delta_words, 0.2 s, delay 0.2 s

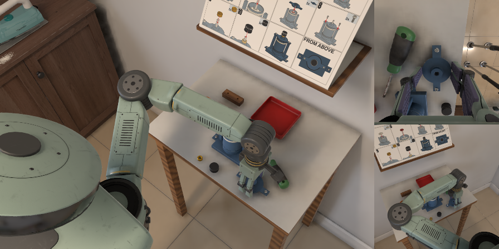R 104 1036 514, 0 100 0, -67 0 -75, 64. Base. Camera 1064, -8 81 58, 100 10 0

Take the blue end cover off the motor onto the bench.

R down 12 close 9 B500500500
